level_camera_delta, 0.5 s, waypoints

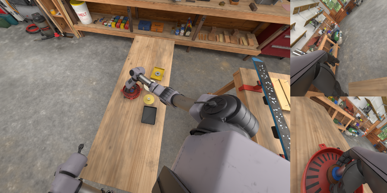R -128 813 434, 0 100 0, -87 0 -49, 51, tips 15 14 124, 24 80 125, 5 80 125, -11 40 63, -27 38 57. L -405 672 -144, -4 97 -23, 97 9 21, 96, tips 15 12 123, 26 -105 124, 5 -106 125, -16 -106 122, -40 -102 103. Base. Camera 831, 0 91 41, 100 0 0

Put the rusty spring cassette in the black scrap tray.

R500486500500500500485t501518498i499490500m500490499r500501495l500500497 L500500500t500500500
